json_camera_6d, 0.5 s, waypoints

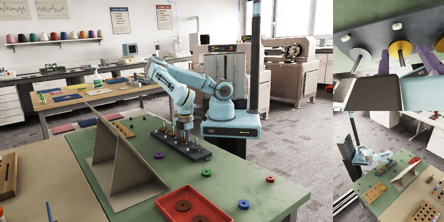R 92 126 1041, 8 95 29, -52 -21 83, 56. Base. Camera 481, -8 -95 -29
{"arm": {"position": [0.092, 0.126, 1.041], "rotation": [-0.848, 0.221, -0.482, -0.524, -0.209, 0.826], "gripper": 0.056}, "base": [0.000, 0.000, 0.000]}

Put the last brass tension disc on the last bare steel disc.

{"arm": {"position": [0.081, 0.091, 1.032], "rotation": [-0.848, 0.221, -0.482, -0.524, -0.209, 0.826], "gripper": 0.056}, "base": [0.000, 0.000, 0.000]}
